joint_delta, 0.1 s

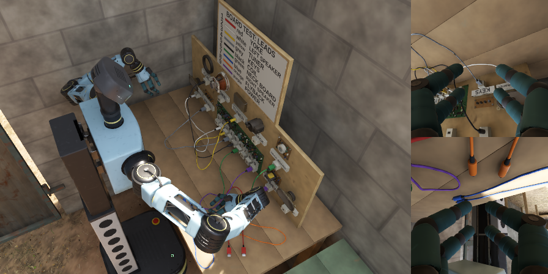R joints 84 73 -111 98 127 -87 146, 306 -286 89, -56 48 -68, -65 -76 0, 16, tips 19 -17 130, 19 15 129, -19 15 130, -19 -15 130. L joints -47 51 62 131 86 -86 -113, 345 413 198, 41 -24 -88, 50 87 0, 40, tips 18 28 131, 19 -28 131, -19 -28 131, -19 28 131. Torso joints 710. Base. Camera -53 -878 1318, 31 58 -75, 88 -47 0

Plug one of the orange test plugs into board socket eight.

R416417502366576487421507t500498500i500505501m500504501r500496501 L500500498499499502499501i500500500m500500500r500500500 T501 B500500500
